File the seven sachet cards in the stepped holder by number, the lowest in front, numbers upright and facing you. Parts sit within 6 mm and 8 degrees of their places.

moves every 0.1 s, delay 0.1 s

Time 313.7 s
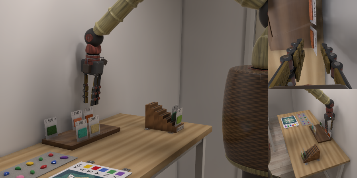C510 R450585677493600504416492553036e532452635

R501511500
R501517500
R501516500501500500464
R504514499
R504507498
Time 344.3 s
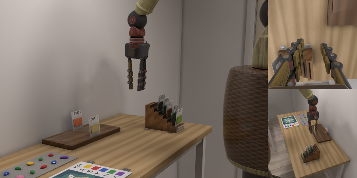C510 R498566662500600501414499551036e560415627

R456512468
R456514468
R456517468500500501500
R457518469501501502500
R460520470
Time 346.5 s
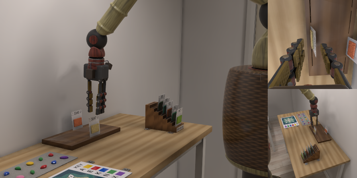C510 R460585635497600502415497553036e533439614

R502516501
R502516501500500500464
R502511499
R503507498
R504502499
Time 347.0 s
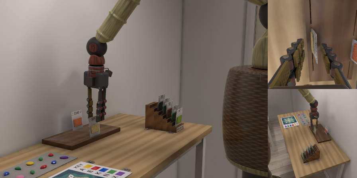C510 R460593635498600502416497553034e530444615

hold
hold
hold
hold
hold
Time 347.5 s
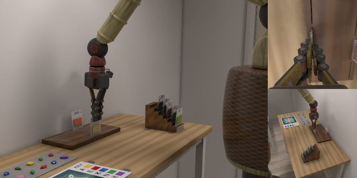C510 R460594635497600502416497554000e530445614

R501489499
R503479499
R507472499
R515472499
R527472503
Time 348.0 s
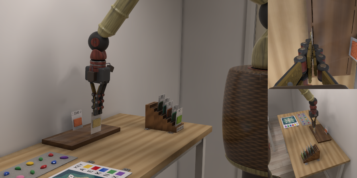C510 R462586634497600502416496553000e533440614

R537472508
R545473515499499499500
R546474522
R546476529
R543478533499499498500
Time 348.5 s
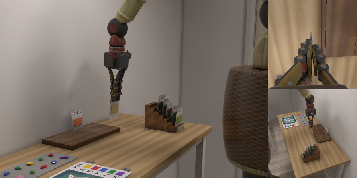C510 R481573641497600501415496553000e546424616

R541479537
R540480539
R539482540500499499500
R538483541
R538485543500499498500
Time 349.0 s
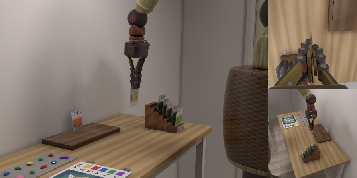C510 R501563660498600500414498552000e561414624

R538487544500499498500
R536492544
R535498541501499499500
R530506534501499499500
R523513526
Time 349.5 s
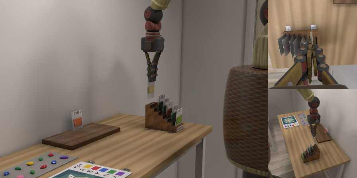C510 R519560681499600499414500550000e571411634

R515519515
R508519507
R503512502
R501503500
R501498499
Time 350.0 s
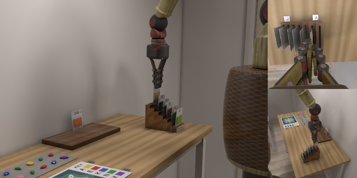C510 R525568687500600500413500550000e572415640

hold
hold
hold
hold
R500499499
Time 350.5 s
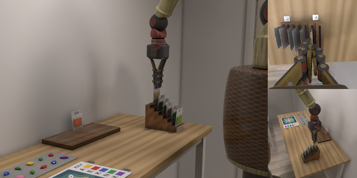C510 R525568687500600500413500550000e572415640

hold
hold
hold
R501501500
R501505500500499499500
R501508500
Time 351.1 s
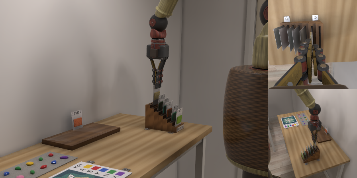C510 R525568687500600500413500550000e571416640

R501510500
R501510500
R501509500500500501510
R501506499500500501509
R501504499
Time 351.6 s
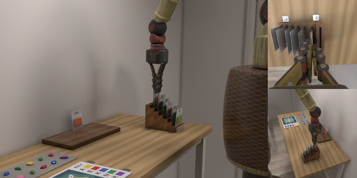C510 R524574687500600500413501549000e569419643

hold
hold
hold
hold
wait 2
R501489500
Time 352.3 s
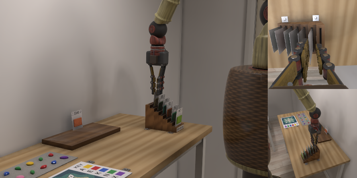C510 R524575687500600500413500549015e569420643

R500479499500500500521
R496472498
R489473495501501501500
R477477492
R466483488
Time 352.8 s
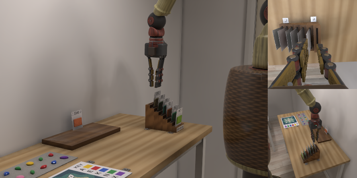C510 R521565686499600501413499550022e571415639

R455490485500500501500
R450495483
R449501482500501501500
R449504482501501502500
R450507483501501502500
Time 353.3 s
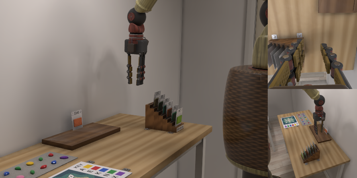C510 R497562678499600501414498551036e561417634

R451508483501501502500
R451510484
R451512484500501503500
R451515484
R452515484501500503500
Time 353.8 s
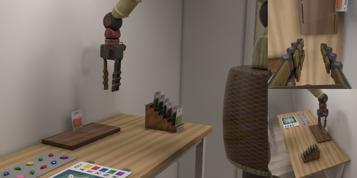C510 R471569670497600502415496552036e546429630

R453517484501500502500
R454518484501501502500
R457520485501501502500
R462521487
R473520491
